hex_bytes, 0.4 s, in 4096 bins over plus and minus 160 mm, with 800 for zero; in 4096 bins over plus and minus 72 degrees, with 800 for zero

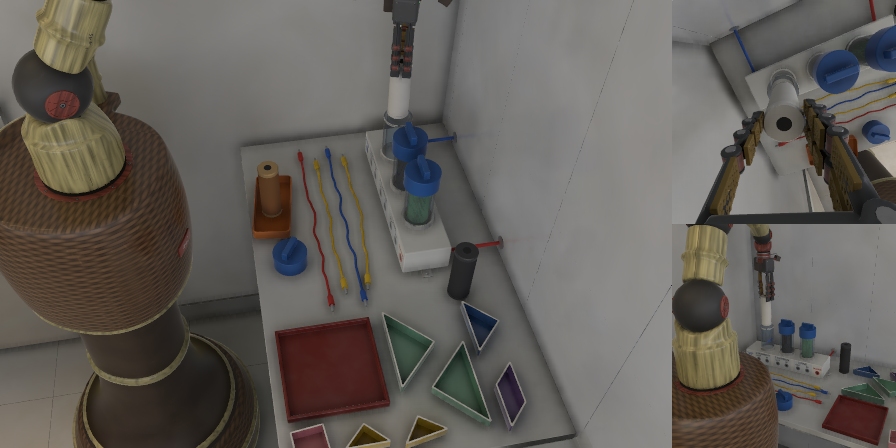R 145 920 1287, 0 100 0, -16 0 -99, 48. Camera 1273, 0 75 66, 100 0 0

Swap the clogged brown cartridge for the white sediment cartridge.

82B7CF8A0800800800B6C
